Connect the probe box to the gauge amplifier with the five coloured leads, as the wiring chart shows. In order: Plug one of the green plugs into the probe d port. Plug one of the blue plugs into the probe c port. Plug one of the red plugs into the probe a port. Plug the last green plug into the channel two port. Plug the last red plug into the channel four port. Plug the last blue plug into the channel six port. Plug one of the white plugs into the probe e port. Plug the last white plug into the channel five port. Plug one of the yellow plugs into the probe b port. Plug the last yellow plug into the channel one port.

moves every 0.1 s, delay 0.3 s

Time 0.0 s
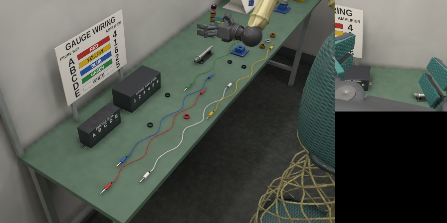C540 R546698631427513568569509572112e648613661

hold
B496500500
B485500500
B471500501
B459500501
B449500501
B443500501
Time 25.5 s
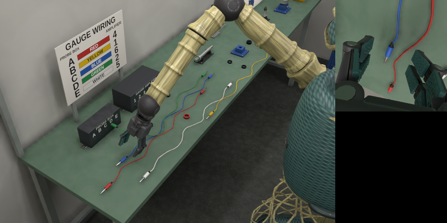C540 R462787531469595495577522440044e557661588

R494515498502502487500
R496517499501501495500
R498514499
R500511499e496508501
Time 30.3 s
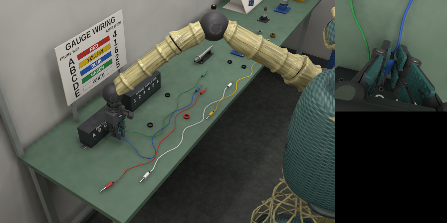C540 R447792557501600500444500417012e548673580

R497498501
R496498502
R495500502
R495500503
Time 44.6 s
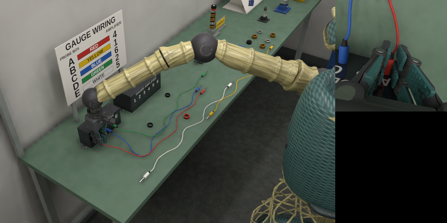C540 R428791547500600500444500417013e539691570

R503489499
R507478498
R514470504500501501500
R521470513500503502500
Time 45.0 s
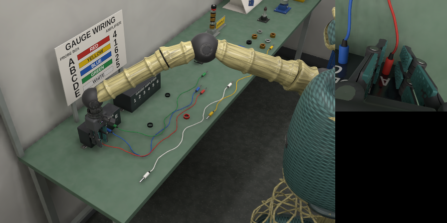C540 R428790546500600500444500417025e539689570

R529477528500508506500e527449527
R535486538499511509500
R539491544499512510500
R540492545499512509500
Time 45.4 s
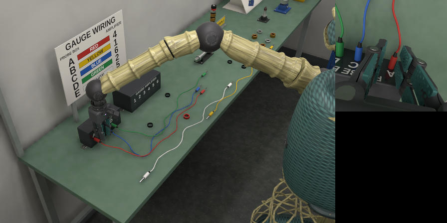C540 R435779550496600500441498419025e548672577

R540492545500512509500
R539492545500511509500e537462517
R539493545500511509500e536466515
R540495545499511508500
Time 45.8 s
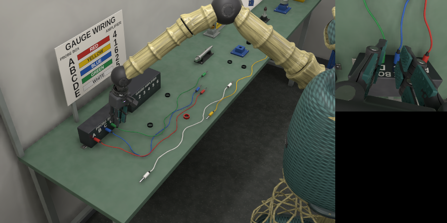C540 R452775568481598501429487431025e564650587

R540497545500511508500
R540498544500511507540
R541499544499513504540
R541500545498516502540
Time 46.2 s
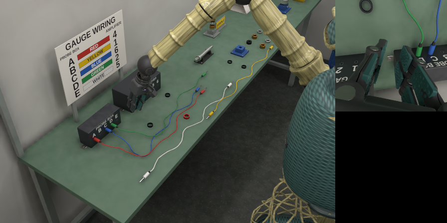C540 R470773588468595504421476444025e580636592

R541503545498518500535
R541504543498518499500
R541505543498517499500e515492507
R541506543498517499500e515494510
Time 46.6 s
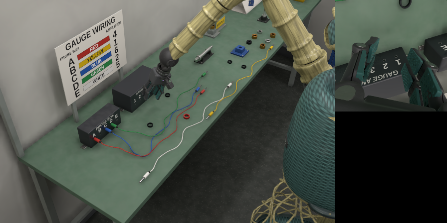C540 R488773607463592509413469463072e590629593

R542507544498517499500e514495510
R541506543498516499500e513496510
R541505542498516499500e512496512
R542507543498517498500e512498513
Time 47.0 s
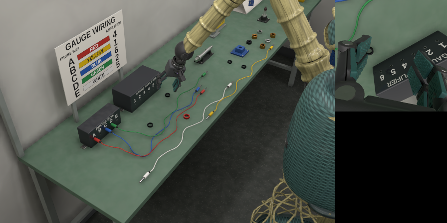C540 R507775626467593515406468488074e597626598

R542507543498517499500e512499514
R542506543498516499500e513499516
R541505543498516499500e513500517
R542507543498517499500e513502518
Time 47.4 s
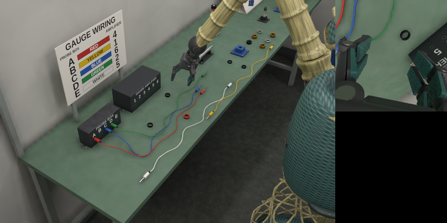C540 R525778644472594518406469512074e604625605

R542507544498517499500e513502519
R540505542498516499500e513503519
R534504536498513499500e511503516
R526504527499510499500e507503511
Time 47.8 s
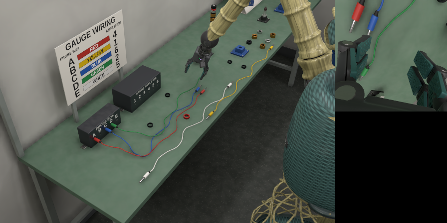C540 R544781663477595521412471536074e611625614

R514502514500506499500e502502505
R504500504e498500499
Re497500497
hold
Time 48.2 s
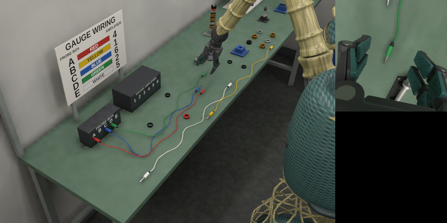C540 R558783677481596521419473552074e616626620

R499500500499500500460
R495507501496500497460
R490514503491501493460
R486522505487501488478
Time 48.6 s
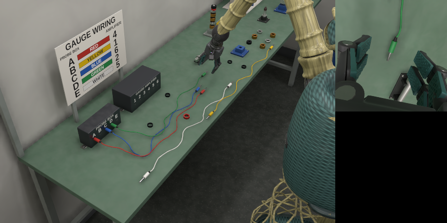C540 R558783677482596522420473553074e616626620

R485525505485501487500
R488524503489501491500
R493520501
R498515500499500500500
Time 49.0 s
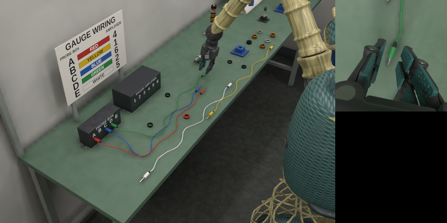C540 R553790679495600507418491556029e611637632

R500511499
R500506499
R500502499
R500499499
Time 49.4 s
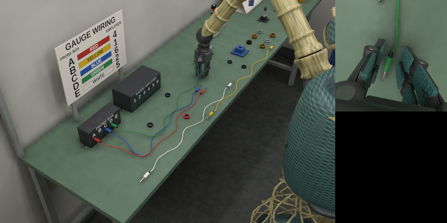C540 R551799680500600500418500558029e607643638

hold
hold
hold
R500500500500500500470
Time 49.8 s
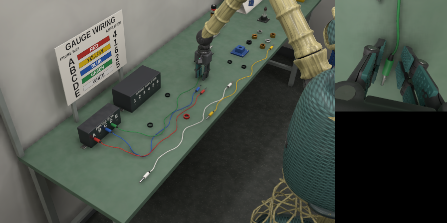C540 R551800679500600500418500558029e607643638

hold
hold
hold
R500493499
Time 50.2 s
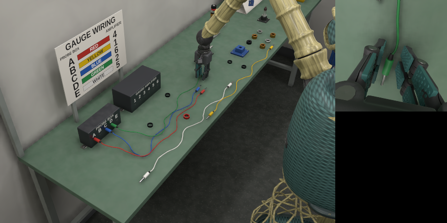C540 R551800680500600500418500558014e607643638

R500481499
R498469496
R496460492
R490455485501498500500e514476478
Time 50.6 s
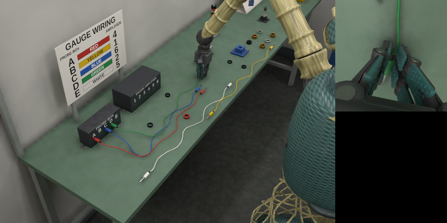C540 R551798680500600500418500558012e608641636

R484455477501494501500
R479456470501492502500
R475457465501492502500
R473456463502492503500e510480471
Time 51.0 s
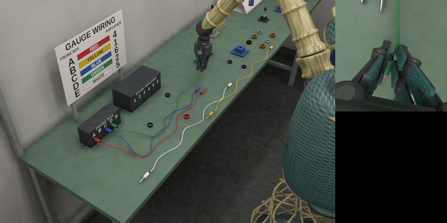C540 R548780675499600501417499556012e614631627

R473456463502492503500e512482474
R474456463501492503500
R474456463501492503500
R473456463501492503500
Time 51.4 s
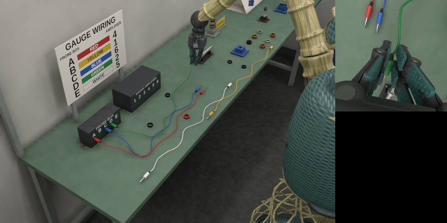C540 R536762660495600503411494545012e618622614

R473457463501492502500e509489480
R473456463501492503500
R473457464501492503500
R473457463501492503500
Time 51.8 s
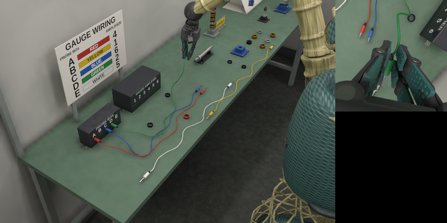C540 R525742645490599505406489534012e622616603

R474457462501492503500e505494483
R475459460501492503500e504495485
R476462457501491503500e503495483
R478469451501490503500e502495482
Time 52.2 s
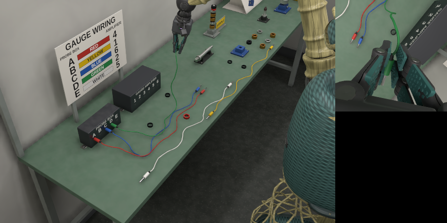C540 R513723629486599506404485522012e625612593

R481476445501489503500e501496481
R486485442501488503500e501496482
R490493440501487502500e500497484
R495502439500487501500e498498486
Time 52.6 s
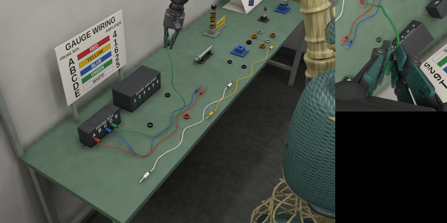C540 R503708609481598506402480508012e625610585

R499510438500486500500e498499487
R503516439500487500500
R505519440499487501500
R506521441499487501500
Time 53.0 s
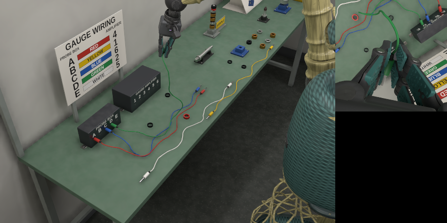C540 R499706583478597504403478489012e624609577

R505522442500488500500e491502487
R505522441500488500500
R505522440499487500500
R506524442499486500500
